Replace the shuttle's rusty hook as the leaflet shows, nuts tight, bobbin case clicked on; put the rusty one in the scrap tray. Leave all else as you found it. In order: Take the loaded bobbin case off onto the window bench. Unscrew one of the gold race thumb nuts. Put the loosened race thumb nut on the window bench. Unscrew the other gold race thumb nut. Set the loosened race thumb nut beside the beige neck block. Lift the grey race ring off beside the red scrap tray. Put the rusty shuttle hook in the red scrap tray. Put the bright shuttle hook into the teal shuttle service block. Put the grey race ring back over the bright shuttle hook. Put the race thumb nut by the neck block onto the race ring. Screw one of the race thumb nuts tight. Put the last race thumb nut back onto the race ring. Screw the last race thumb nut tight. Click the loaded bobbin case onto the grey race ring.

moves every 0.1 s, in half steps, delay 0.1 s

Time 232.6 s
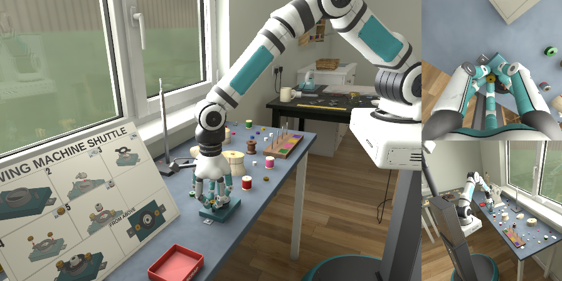C520 R498613435500600501567500574021t500483647i517495646m515512646r487514647l483494646e574484454

Rt500501500i496501500m495499501l499500500
R504500502i496501500m494498500
R504500502500488500500t500500499i496501500m494498500
R504500502500452500500i499500500m493497499
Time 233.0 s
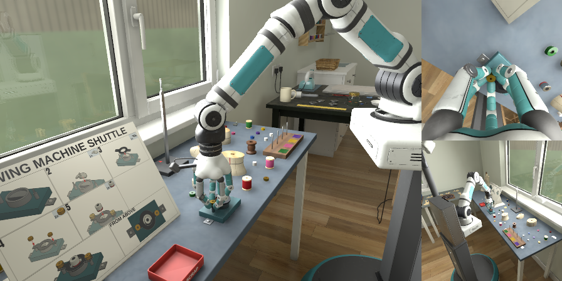C520 R499613435500600501566499576018t500484647i513496647m512510647r487515647l483494647e574484454

R504500502500414500500m493496499
R504500502500398500500t500502499i497501498m496498497r504501499l502501499
R504500502500396500500t500505498i491502496m493494495r508499498l506502497
R504500502500394500500t500509496i486503493m493490492r507494496l510503495
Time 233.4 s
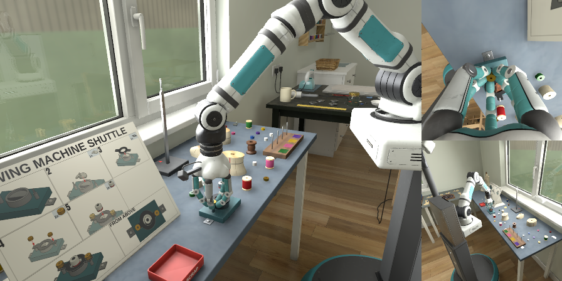C520 R499613435500600501509499600016t500484647i514497647m508511648r488513645l483495646e574484454

R504498502500394498500t500510495i485503492m493488492r504492496l511504494
R504498502500396498500r501493496
R504498504500396500500i486502492m494488492r501493497
R504498504500394500500l510507494
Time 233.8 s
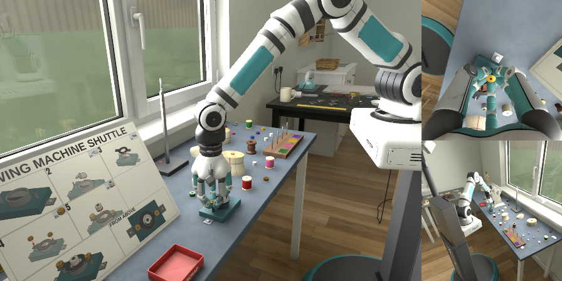C520 R499614434500600500435500576012t500486646i513498647m507510647r490511644l485492646e574484454

R504498504500394500500t500508496i486501492m495487492l508511494
R504498506500394500500l507515494
R503498508500394500500m496486492r503493496l505519494
R501498508500394500500i488500493m497486492r503491495
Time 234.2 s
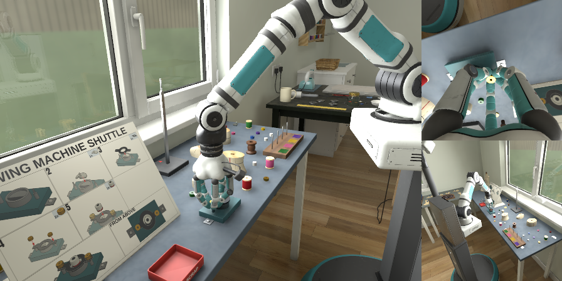C520 R499614434500600500400500507013t500487646i511498646m507511647r488512645l489487645e574484454

R500498506500394502500i488502493m496487493r503493496l508507495
R498498506500396502500t500508495m493489493l509502495
R498498506502396502500t500507496i488503493m491492494r502492496l510500495
R495498508502394502500m490492493r510493494l510505495
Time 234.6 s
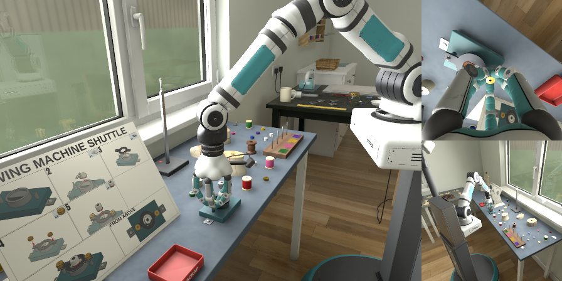C520 R500613434501600499425500434014t500486646i508496645m509506646r484512646l484492645e574483454

R493500509500392502500
R494498504500394502500r511495495l506508496
R494498502500394502500i490505494m489492493r509493495
R496498500500394502500t500504498m488493493r508492495
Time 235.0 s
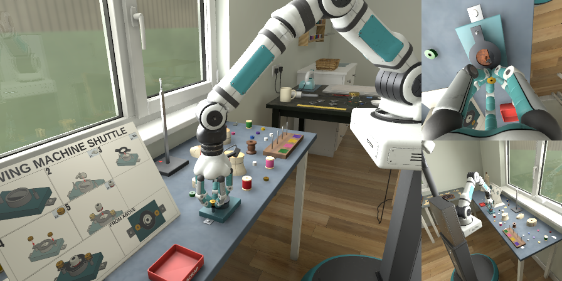C520 R500613435501600500495500400012t500489645i509496645m511506646r487512645l488493645e574484455

R496498498500394502500
R498498498500394502500
R500498498500396502500m488493493r508492495
R500498498500398500500
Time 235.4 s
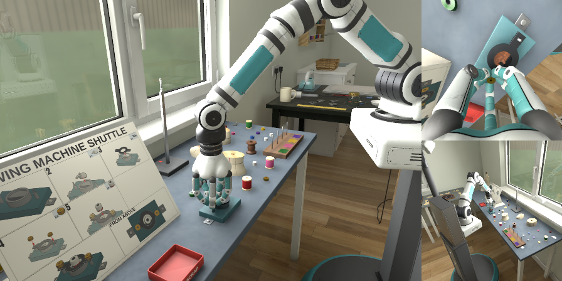C520 R499613436501600500568500427013t500489645i509496645m510508647r486511646l487492645e574484455

R500498496500430500500i490505494m490489491r509494495l506509496
R502500496498472502500m493485490l505510496
R502498498i490506493m496482490r508495496
hold
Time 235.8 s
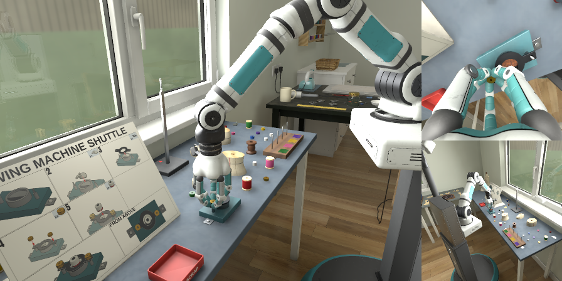C520 R499613435501600500591499460014t500488645i510496646m506513648r486510645l487491645e573484454

Ri492506494m496484491r506496496l504508497
Rt500502499i496503498m499493497r502498499l502504499
Rt500499500i499500500m500501500r499500500l499500500
R504498498500502500500i500499500
R504500498500506500500t500499500i501500500m500501500r500501500l499500500
R502500498500538500500m501501500r500501500l499500500
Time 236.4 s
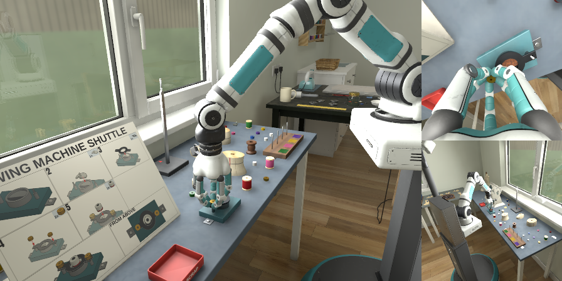C520 R499613435501600500591499459016t500486646i511495646m507514648r485511646l486490645e574484454

R502500498500578500500t500498500i502500500m502502500r499503500l498500500
R502500500500600500500t500497500i504500500m502503500r498503500l497499500
R504500500500606500500i504501500m502503500r499502500l498500500
R504500500500606500500i504501500m501502500r499500500l500500499
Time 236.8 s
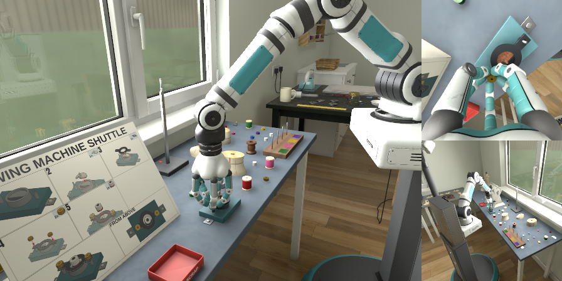C520 R499613435501600500561500421020t500484646i513493646m508516648r484513646l484490645e574484454

R502498500500604502500r501499500l501501500
R502498502500604500500t500499500r501498500
R502498502498604500500l501500500
R502498502498604500500i499500500
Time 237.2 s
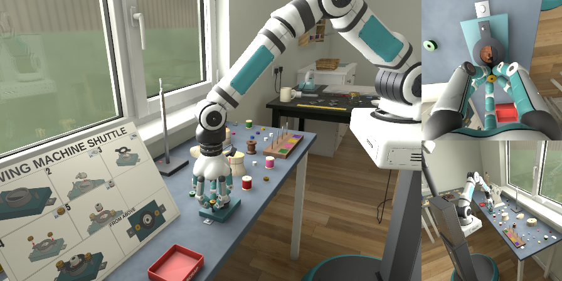C520 R499613435500600500486500401022t500483646i516494646m509518648r484513646l484491645e574484454

R502498502500604500500t500499500
R502498502500604500500
R502498502500604500500t500499500i499500500
R502498502500604500500
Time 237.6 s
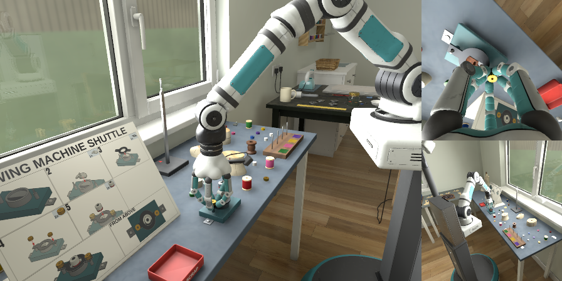C520 R499613435500600500419500441022t500483645i516494646m509518648r485512646l485490645e574484454

R502498500500604500500
R502498500500604500500
R500498502500604500500
R502498502500604500500
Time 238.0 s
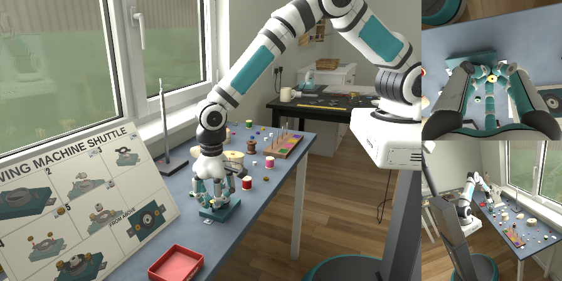C520 R499613435500600500401500516022t500482645i515493646m509518648r485512646l485490645e574484454

R502498502500604502500t500501500
R502498502500604502500
R502498502498604500500i499502499
R502498502498604500500i499501499
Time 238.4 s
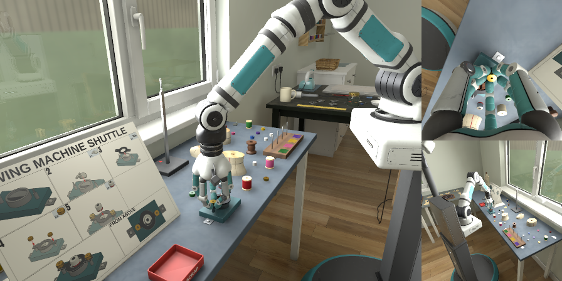C520 R499613435500600501442499582022t500483645i515493646m509518648r485512646l485490645e574484454

R502500502500604500500
R502500502500604500500
R502498502500604500500
R502498502500604500500
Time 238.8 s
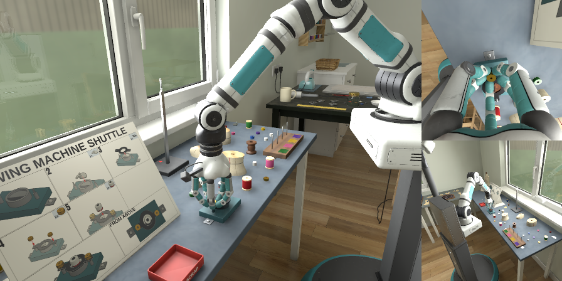C520 R499613435500600501518499598021t500483645i515494645m510517648r486511645l485490645e574484454

R504498502500576500500
R508500501500534500500m495502499
R508500501m494504500
Rm492506500
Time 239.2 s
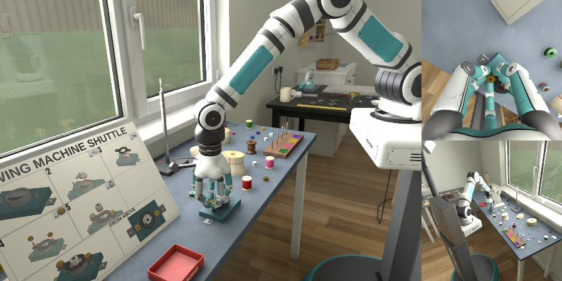C520 R498613435500600501566500575022t500483645i515494645m516512647r485512646l485490645e574484454

Rt500498501i502500501m490505499r502502500l498502501
Rt500501501i499501501m491500499r505501501l500505501
Rt500503501i498502501m491498499r506500501l501505501
Ri497502501l500503501
Rt500505500i496502500m494498500r504498501l498501500
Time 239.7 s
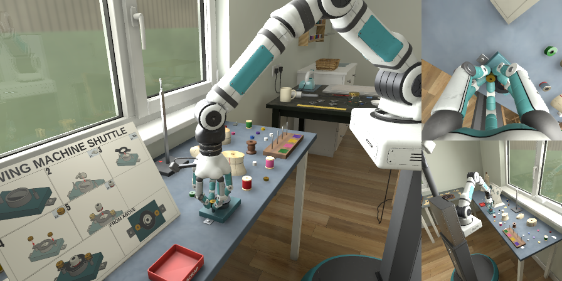C520 R499613435500600501567500575018t500483646i515495646m512511647r489512646l483493647e574484454

R504500502500498498500t500500499i495502500m493497499r501501500
R504502502500496500500i499500500m493496499
R504502500500468500500t500500499m492495498
R504502500500426500500i500500499m492495499
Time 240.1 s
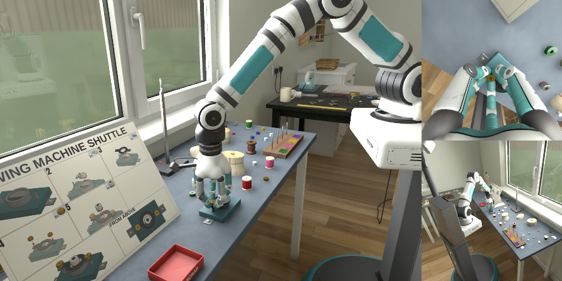C520 R499613435500600501566499575016t500484647i513496648m511510648r490512647l482494647e574484454

R504500500498402500500m492494500
R504500500498394500500t500503498i492503496m494494495r504498498l505501498
R504500500500394500500t500507496i487504493m492489490r506493495l509503495
R506500500500394500500t500509495i484504491m491486487r507490493l512504493
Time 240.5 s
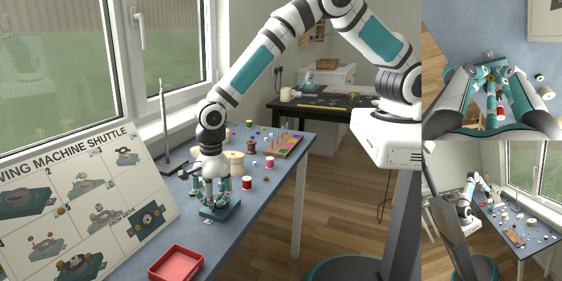C520 R498613435499600500497500600013t500483646i513496647m507509650r491512646l483495646e574484454

R506498502500392500500m492485489r506491495l510503495
R506498502500392500500i486503492m493485490r505491495l509502496
R506498502500394498500
R506498504502394498500m493485490r504491495
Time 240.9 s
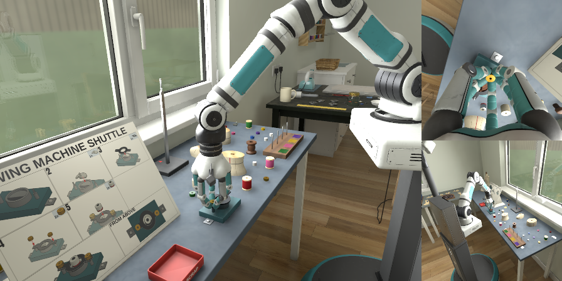C520 R498613435499600500434499575011t500484646i513496647m507509648r492511645l485495645e574484454

R506498504500394500500
R506498504500394500500
R506498504500392500500
R506498506502392500500m494485490r503491495l508503495
